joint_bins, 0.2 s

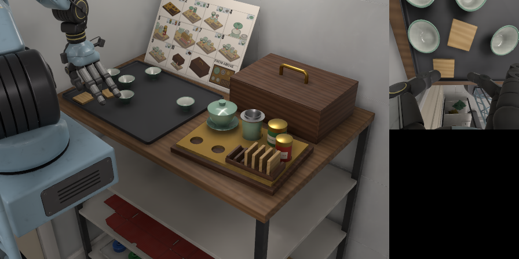R joints -76 61 -36 92 45 44 107, 502 554 49, 0 -5 -100, 6 -100 5, 58, tips 0 -42 165, 30 123 159, 0 39 168, -30 123 159. Torso joints 633. Base. Camera -198 -745 838, 56 62 -56, 73 -68 -3

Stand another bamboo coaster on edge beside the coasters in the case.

126 134 126 118 127 135 135 96 128 128 128 128 128 128 128 128 128 128 128 128 128 128 128 128
